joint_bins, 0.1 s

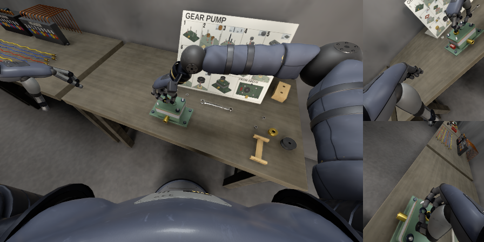R joints 93 21 -97 103 85 -49 18, 464 79 996, -6 0 -100, 38 93 -2, 6, tips 18 31 107, 18 60 108, 7 44 64, -10 42 57, -22 41 52. L joints 80 101 -66 121 105 -64 -10, 400 399 1093, 0 0 -100, -87 50 0, 96, tips 15 12 123, 21 -106 124, 4 -106 125, -13 -107 122, -28 -104 102. Torso joints 709. Base. Head 1 58. Camera 119 2 1405, 52 1 -85, 2 -100 0

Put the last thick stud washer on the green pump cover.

122 120 129 115 131 128 119 0 128 128 128 128 128 128 128 128 128 128 128 128 128 128 128 128 128 127 128 128 129 128 255 128 128 128 128 128 128 128 128 128 128 128 128 128 128 128 129 128 128 128 128 128
